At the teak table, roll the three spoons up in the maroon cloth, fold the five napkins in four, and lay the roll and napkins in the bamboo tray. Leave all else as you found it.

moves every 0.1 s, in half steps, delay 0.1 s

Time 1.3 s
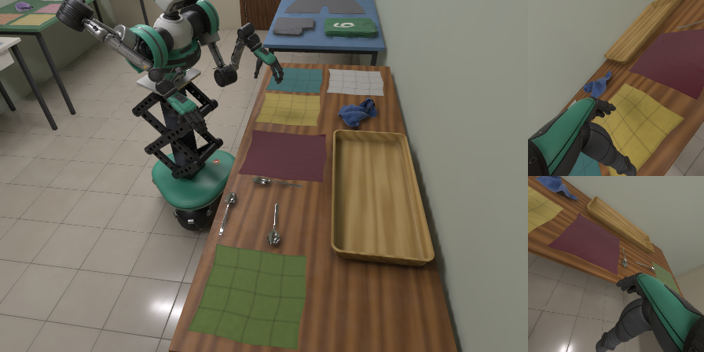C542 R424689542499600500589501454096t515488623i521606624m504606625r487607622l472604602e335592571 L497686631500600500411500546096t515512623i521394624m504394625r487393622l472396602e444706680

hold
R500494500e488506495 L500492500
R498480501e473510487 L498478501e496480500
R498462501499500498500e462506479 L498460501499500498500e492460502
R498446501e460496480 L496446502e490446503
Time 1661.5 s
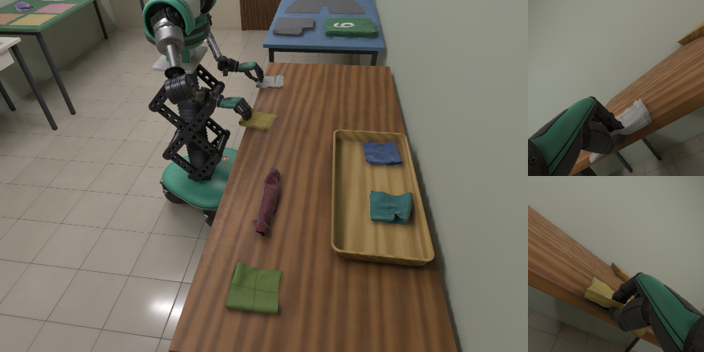C542 R474722608558579481575438476000t515541623i521555625m504556625r487551622l472554609e418656551 L488721699562578495422562505000t514464625i523451625m504450626r488453621l472451610e408664774

hold
Lt504476491
hold
R500496500 L500498500
R500492500501500502500 L500494500499500503500
R502486499503500505500 L501488502500500504500
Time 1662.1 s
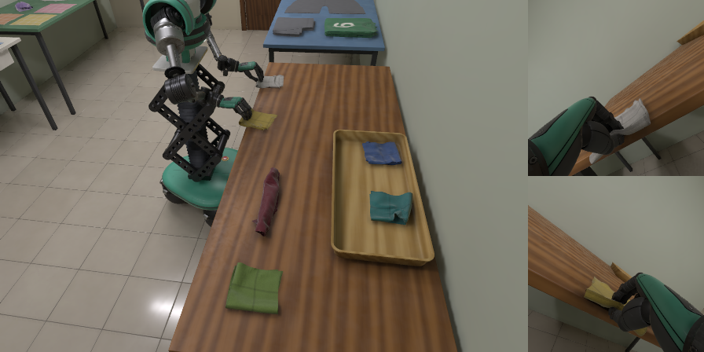C542 R474722608558579481575438476000t515541623i521555625m504556625r487551622l472554609e417656551 L488721698561579496421562506000t513464625i521451625m502451626r488453621l472451610e408664774

R500482500504500507500 L503482501499500507500
R500480500502500508500e503480489 L503478501502500508500
R500480500502500508500 L502476499500500509500
R504478498503500510500 L502476499501500511500
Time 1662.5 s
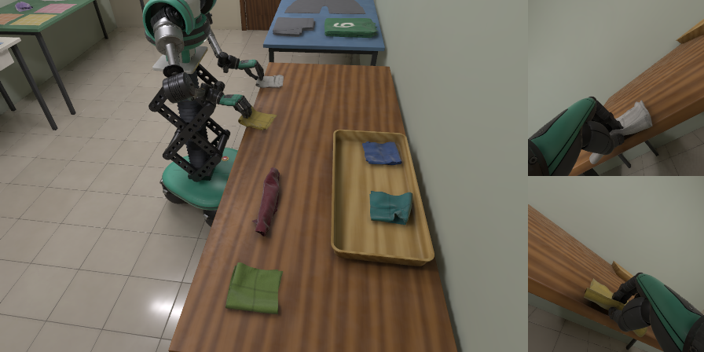C542 R474719608555582482577442475000t515541623i521555625m504556625r487551622l472554609e417653550 L488719699558581496419558506000t513464625i521451625m502451626r488453621l472451610e408662776

R504478495504500512500 L504476500501500511500
R509472495505500513500 L509474500502500512500
R510472497506500515500 L511472499501500515500
R510472497506500515500 L512472498501500515500
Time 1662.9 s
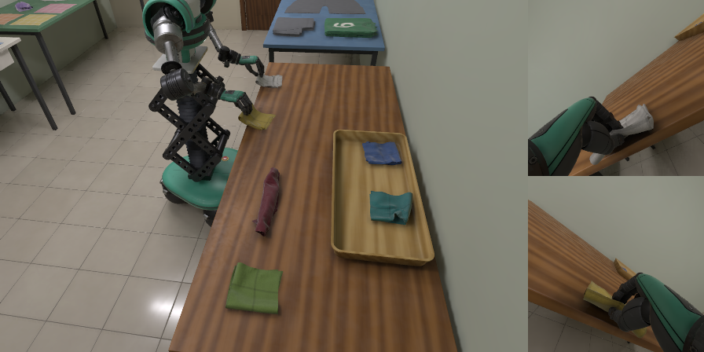C542 R474714607549586484582449473000t515541623i521555625m504556625r487551622l472554609e417648547 L489714699551586496414551506000t513464625i521451625m502451626r488453621l472451610e410660777

R510476497505500513500 L510474497501500515500
R508480498503500510500 L508482498500500513500
R506486499501500506500 L504486500
R502492499500500504500
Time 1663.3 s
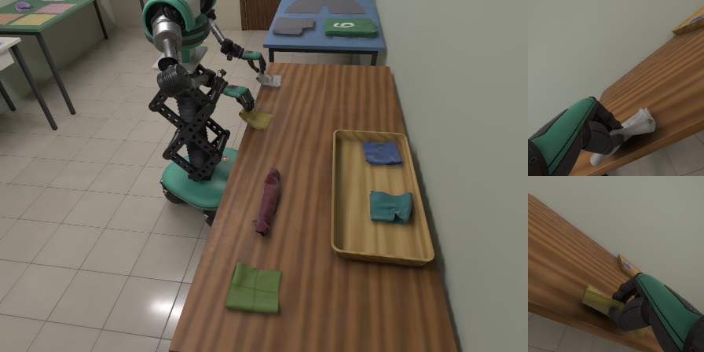C542 R476710607540591487586458472000t515541623i521555625m504556625r487551622l472554609e416644544 L491709698542591497410542506000t513464625i521451625m502451626r488453621l472451610e413659779

L500496500501500502500
hold
hold
hold
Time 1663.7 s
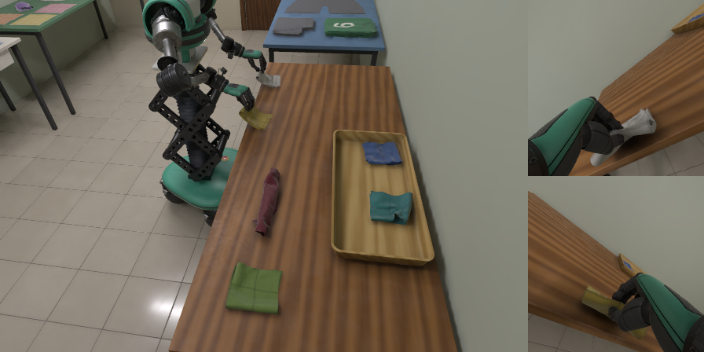C542 R476709607539591487587459472000t515541623i521555625m504556625r487551622l472554609e416643544 L491709698540591497409540507000t513464625i521451625m502451626r488453621l472451610e414659779

R505496497502500504500 L504494500501500502500
R510490497504498507500 L509488500500500504500
R517480493505498513500 L515476499500500509500
R523474492505498518500 L521468498499498512500
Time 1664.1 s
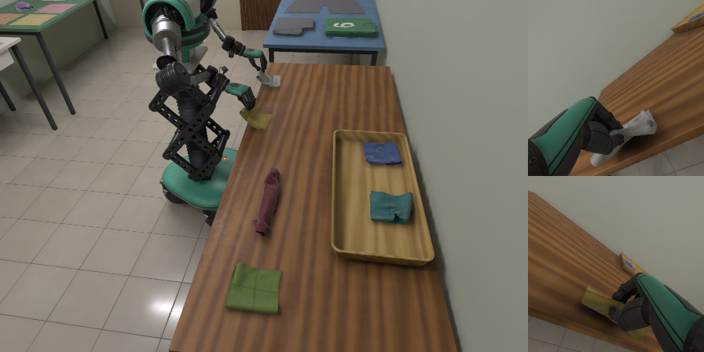C542 R477708607536593489588463472000t515541623i521555625m504556625r487551622l472554609e415642544 L492707698539592497408539507000t513464625i521451625m502451626r488453621l472451610e415659779

R530466489507498521500 L528460497501500515500
R533462490507498521500 L530458498501500515500
R533460490506496520500 L530458498501500515500
R532462492504496516500 L529460496500500513500e543506491
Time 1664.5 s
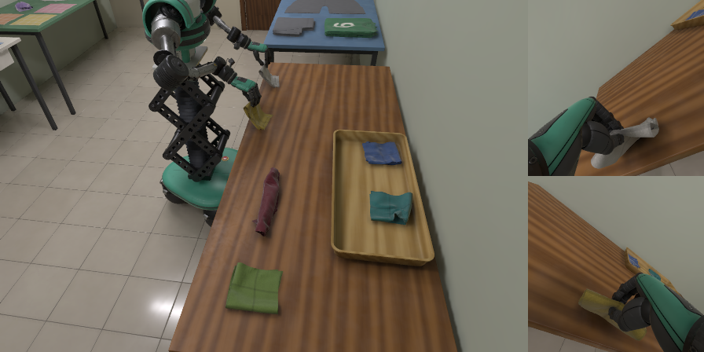C542 R483701605522597493593477472000t515541623i521555625m504556625r487551622l472554609e415635541 L497700698529596498405529506000t513464625i521451625m502451626r488453621l472451610e420659778

R532464492504496512500 L531462495502500512500
R532466492502498508500 L532466497501500511500
R536466490501498506500 L536468495500500509500
R536466490501498506500 L536470495500502509500
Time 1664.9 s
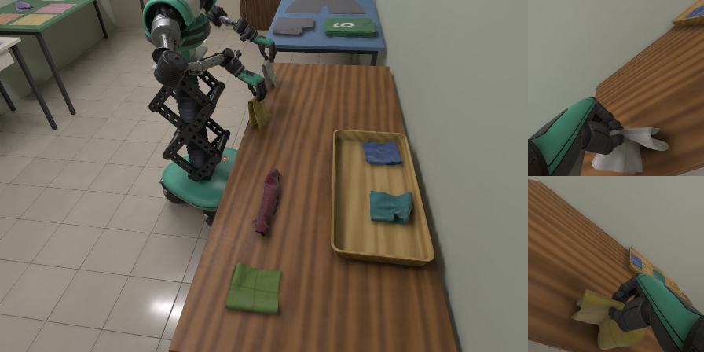C542 R489695604514599495595485474000t515541623i521555625m504556625r487551622l472554609e416631540 L503693697521598498402521507000t513464625i521451625m502451626r488453621l472451610e428661776

R537466489503498505500 L539468493502502508500
R538466491502498504500 L539470493502502508500
R539470493501498502500e519484501 L541474492501502506500
R539474493501498502500e520486503 L542476494500502504500
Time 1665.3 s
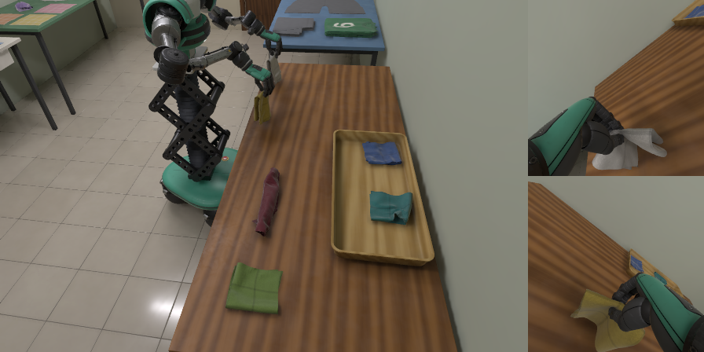C542 R496688602511599497596489475000t515541623i521555625m504556625r487551622l472554609e418629540 L510687696515599499402515508000t513464625i521451625m502451626r488453621l472451610e436664771

R546476496501496502500 L544478493
R548478502 L545480490499500503500
R553480506500496500500 L547482487499502503500
R559478510499496498500 L553480486
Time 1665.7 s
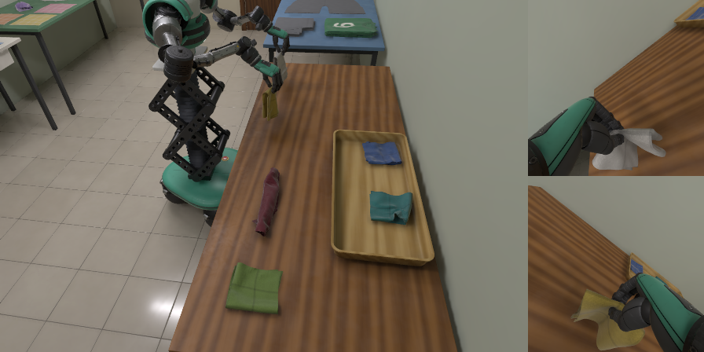C542 R505684602510599498597490477000t515541623i521555625m504556625r487551622l472554609e423627541 L519683694513599499401513509000t514464625i521451625m502451626r488453621l472451610e444665766

R563480517499496498500 L555482485500502500500
R566480522500496500500 L556484482
R567480524500496500500 L554484483501502502500
R565482525499494498500 L553484481
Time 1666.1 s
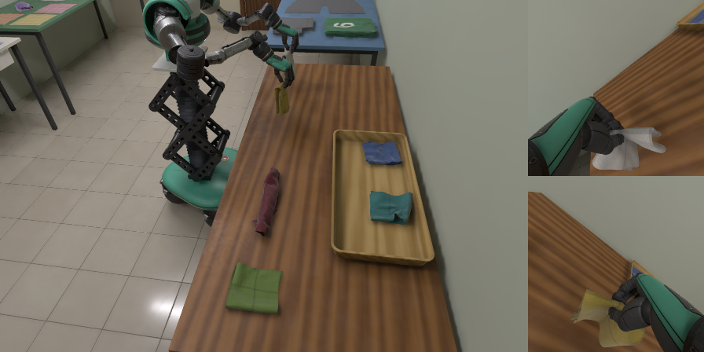C542 R518680605510600498597490480000t515541623i521555625m504556625r487551622l472554609e433628545 L530679691512599499401512510000t514464625i521451625m502451626r488453621l472451610e452665760

R560484525e548498527 L550486483
R555484523499496498500 L545486483498502501500
R547486521500496500500 L540488486
R541490517 L534490487
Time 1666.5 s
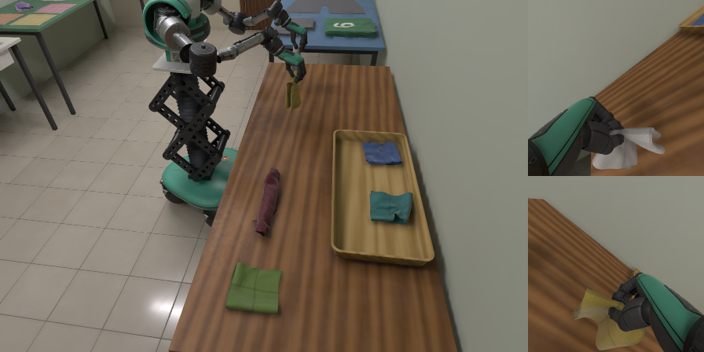C542 R530677610510599498598490483000t515541623i521555625m504556625r487551622l472554609e443628551 L540676687510599499401510512000t514464625i521451625m502451626r488453621l472451610e460664753

R529494512 L522494491
R518494509 L515494494
R507496505
hold
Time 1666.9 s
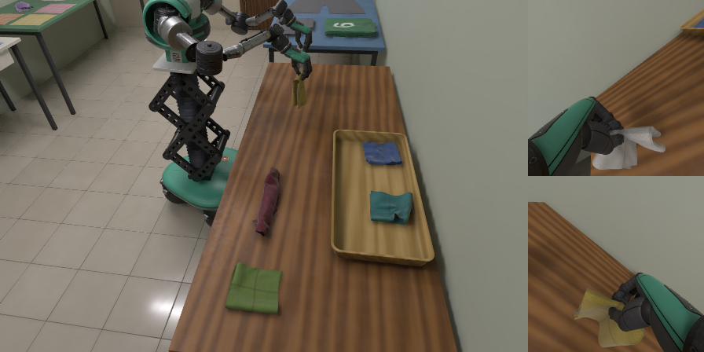C542 R536676613510599498598490484000t515541623i521555625m504556625r487551622l472554609e448629555 L545675686510599498401510512000t514464625i521451625m502451626r488453621l472451610e463663749

R500500500
hold
hold
R500498500500498500500
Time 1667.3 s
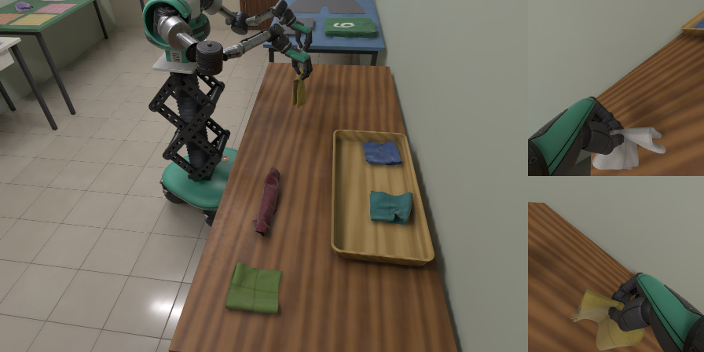C542 R536676613510599498598490484000t515541623i521555625m504556625r487551622l472554609e448629555 L545675686511599498401511512000t514464625i521451625m502451626r488453621l472451610e464663749

hold
hold
hold
hold
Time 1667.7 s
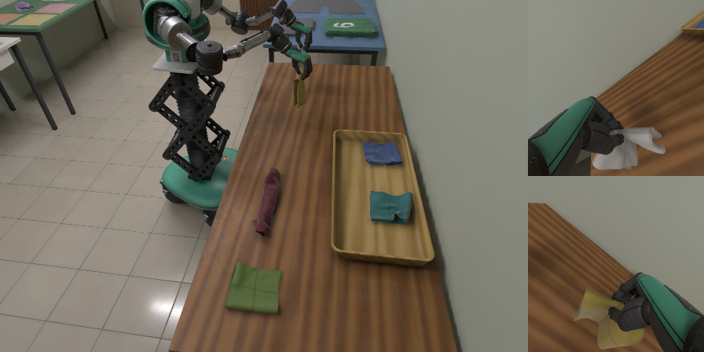C542 R536675613510599498598490485000t515541623i521555625m504556625r487551622l472554609e448629555 L545675686511599498401511512000t514464625i521451625m502451626r488453621l472451610e464663749

hold
hold
R498500501
hold
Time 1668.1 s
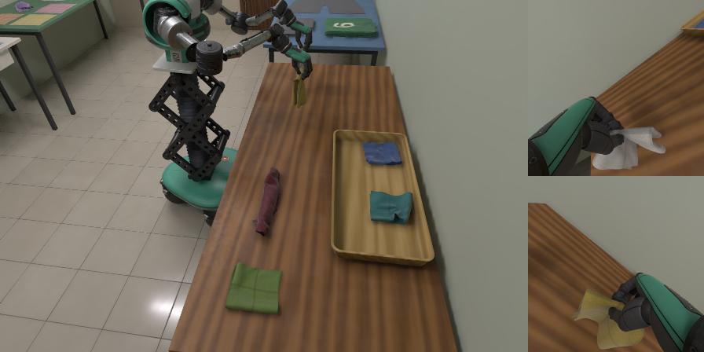C542 R536675613510599498598490485000t515541623i521555625m504556625r487551622l472554609e448629555 L545675686511599498401511512000t514464625i521451625m502451626r488453621l472451610e464663749

hold
hold
hold
hold
hold
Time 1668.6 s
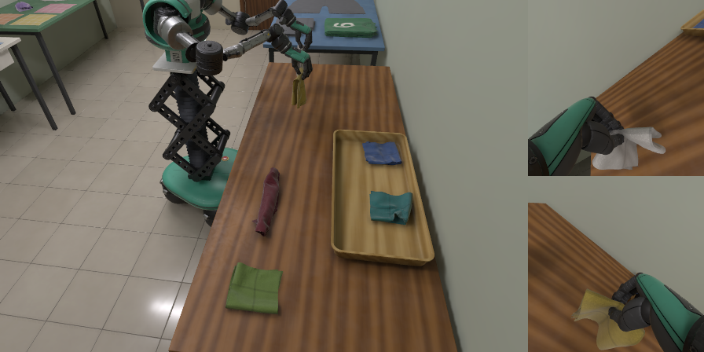C542 R536675613510599498598490485000t515541623i521555625m504556625r487551622l472554609e448629555 L545675686511599498401511512000t514464625i521451625m502451626r488453621l472451610e464663749

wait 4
B500499500
B501495500
B502488500
B503481499
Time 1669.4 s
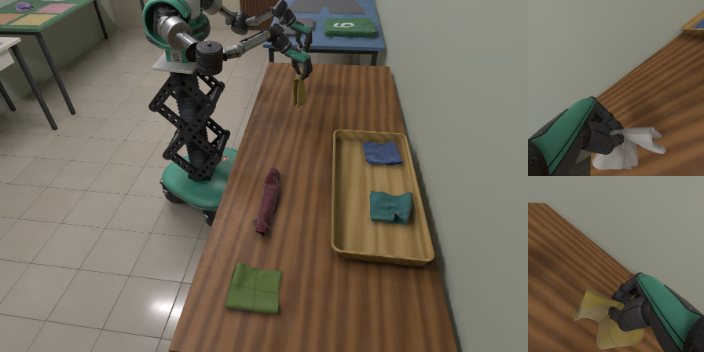C542 R536675612510599498598490485000t515541623i521555625m504556625r487551622l472554609e448629554 L545675685511599498401511512000t513464625i521451625m502451626r488453621l472451610e464663748

B503475499
B504469499
B505463499
B507457499
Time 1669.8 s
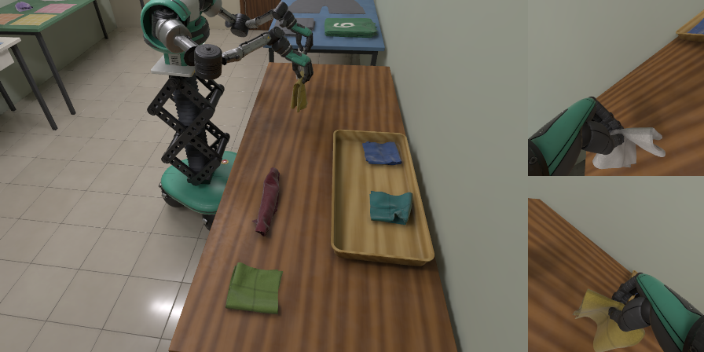C542 R536675602510599498598490484000t515541623i521555625m504556625r487551622l472554609e448629545 L545675675511599498401511512000t513464625i521451625m502451626r488453621l472451610e464663739

B508452499
B508447499
B508443498
B509438498
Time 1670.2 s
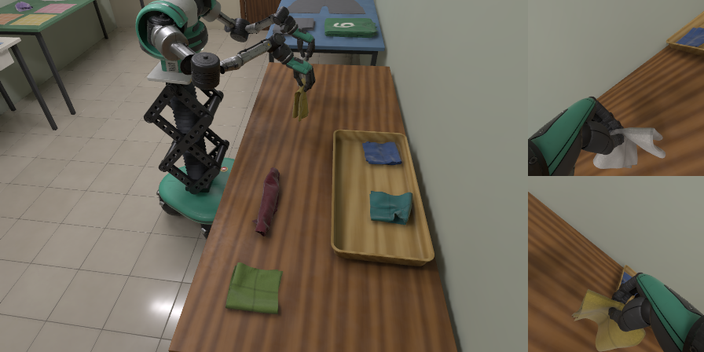C542 R536675583510599498598490484000t515541623i521555625m504556625r487551622l472554609e448629526 L545675656511599498401511512000t514464625i521451625m502451626r488453621l472451610e464663720

B510434498
B510431499
B510429499
B511427498
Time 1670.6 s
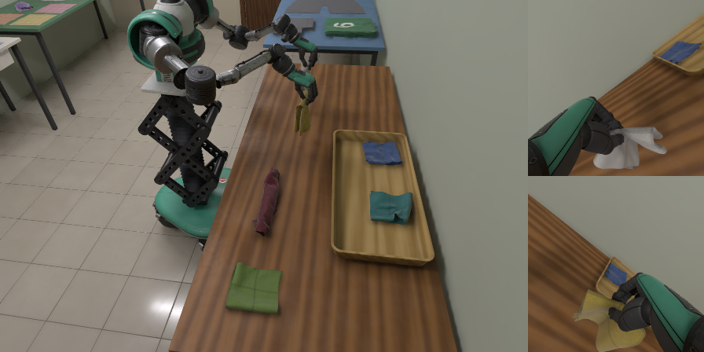C542 R536675556510599498598490484000t515541623i521555625m504556625r487551622l472554609e447629499 L545675629511599498401511513000t514464625i521451625m502451626r488453621l472451610e465663693

B511425498
B511424498
B511424498
B511425498
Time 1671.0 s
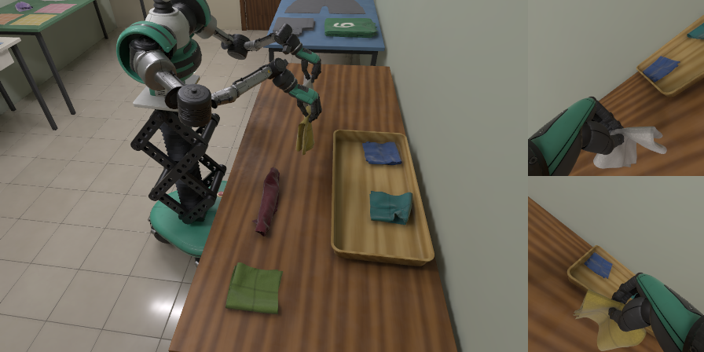C542 R535675526510599498598490483000t515541623i521555625m504556625r487551622l472554609e446629469 L545675598511599498401511513000t514464625i521451625m502451626r488453621l472451610e465663663

B511425498
B511427498
B511429498
B510432498
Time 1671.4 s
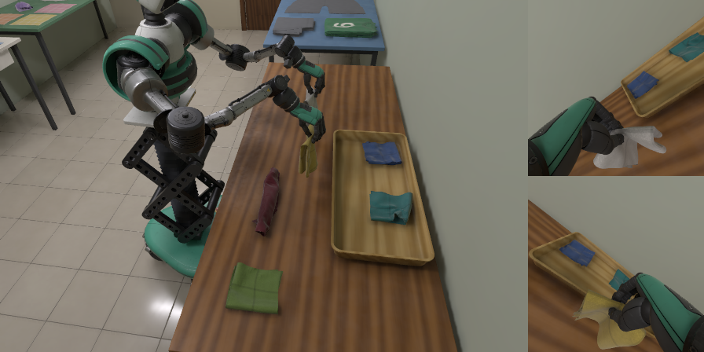C542 R535675494510599498598490483000t515541623i521555625m504556625r487551622l472554609e446629438 L545675567511599498402511514000t513464625i521451625m502451626r488453621l472451610e466663632

B509434498
B509438499
B509442499
B508447499
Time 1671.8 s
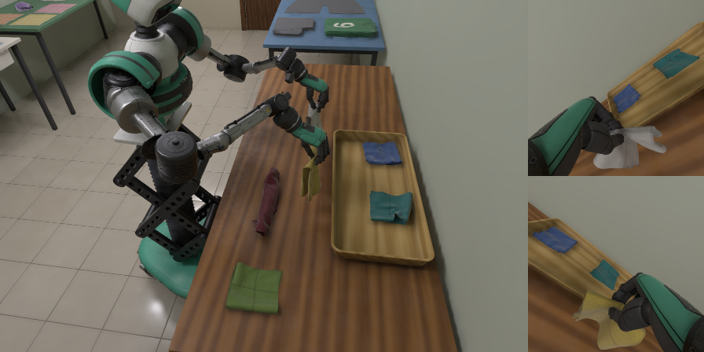C542 R534676467510599498598490482000t515541623i521555625m504556625r487551622l472554609e445629411 L545675539511599498402511514000t513464625i521451625m502451626r488453621l472451610e466663605

B507452498
B506458499
R499498503 B505464499
B504469499
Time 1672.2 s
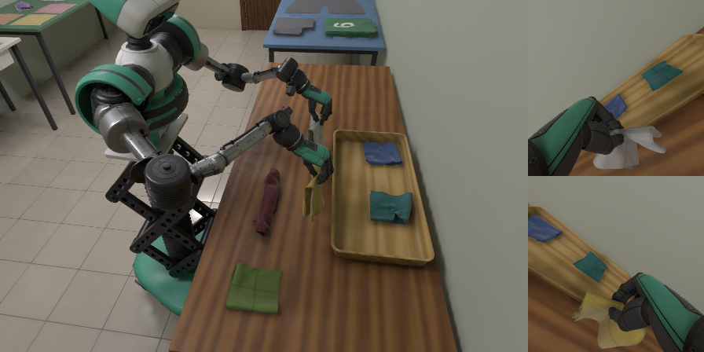C542 R534676446510599498598490482000t515541623i521555625m504556625r487551622l472554609e444629391 L545675519511599498402511515000t513464625i521451625m502451626r488453621l472451610e466663585

B504475499
B503482500
B502489500
hold
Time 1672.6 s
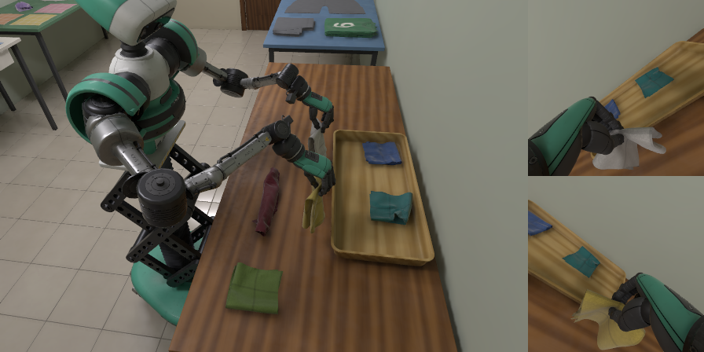C542 R534676435510599498598490482000t515541623i521555625m504556625r487551622l472554609e444629381 L545675508511599498402511515000t513464625i521451625m502451626r488453621l472451610e466663574

hold
hold
hold
hold
